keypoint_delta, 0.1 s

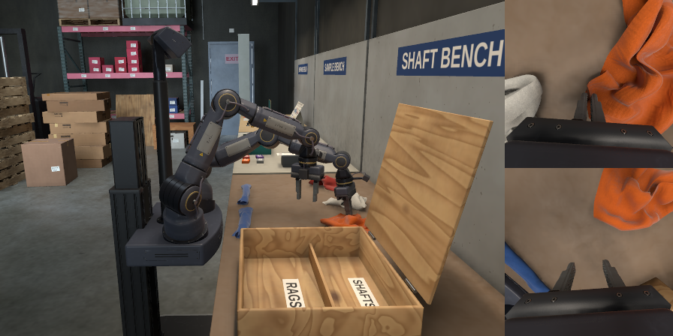R 195 441 1383, 0 100 0, 87 0 -49, 52. L 389 559 1521, 16 98 -9, -50 0 -86, 6. Base. Camera 1374, 0 23 97, 100 1 0

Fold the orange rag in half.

R500500500 L500504500502500505497500497 B500500500
